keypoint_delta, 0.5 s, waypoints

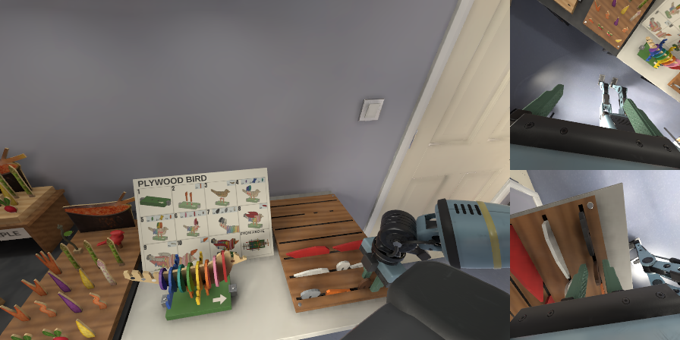R 327 570 319, 1 100 0, 15 0 -99, 28. L -401 140 12, 0 100 0, 88 0 48, 110. Base. Head -28 32. Camera 600, 0 53 85, 100 0 0

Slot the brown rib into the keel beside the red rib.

R500499500504499472496499527 L500500500 B500500500
